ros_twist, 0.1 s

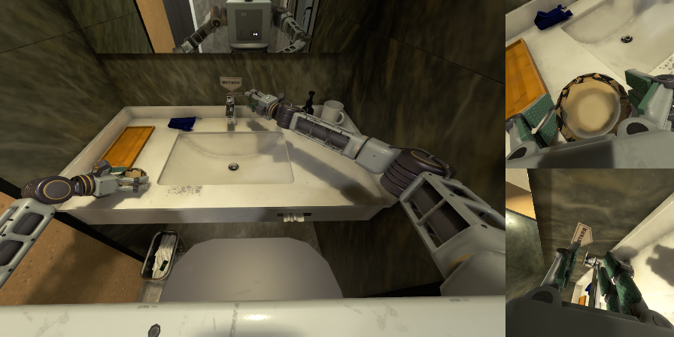R 852 -9 174, 81 58 -9, -2 -13 -99, 44. L 522 450 27, 70 -32 -64, -41 -91 0, 112. Camera 104 1 541, 66 -1 -75, -2 -100 0

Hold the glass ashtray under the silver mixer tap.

right_twist: {linear: {x: 0.000, y: 0.000, z: 0.000}, angular: {x: 0.00, y: 0.00, z: 0.00}}
right_gripper: {position: 0.044}
left_twist: {linear: {x: 0.004, y: -0.003, z: 0.001}, angular: {x: 0.00, y: 0.01, z: 0.04}}
left_gripper: {position: 0.086}
